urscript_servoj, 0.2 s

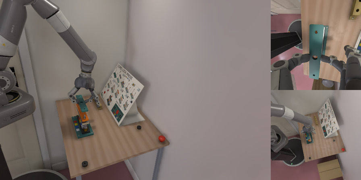R joints 15 18 -12 128 -8 52 -15, 385 -161 958, -15 8 -98, 85 -49 -17, 29, tips 0 -29 158, 30 99 175, 0 23 160, -30 94 176. Torso joints 788. Base. Camera -228 -884 1543, 77 45 -46, 54 -84 9
servoj([0.2678, 0.3115, -0.2140, 2.2294, -0.1456, 0.9142, -0.2684])
rq_move(206)
set_thumb([0.000, -0.029, 0.158])
set_index([0.030, 0.099, 0.175])
set_middle([0.000, 0.023, 0.160])
set_ring([-0.030, 0.094, 0.176])
set_torso([0.788])
set_base([0.000, 0.000, 0.0000])

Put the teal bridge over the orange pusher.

servoj([0.2695, 0.3215, -0.2121, 2.2331, -0.1364, 0.8960, -0.2662])
rq_move(231)
set_thumb([0.000, -0.018, 0.153])
set_middle([0.000, 0.007, 0.152])
set_base([0.000, 0.000, 0.0002])
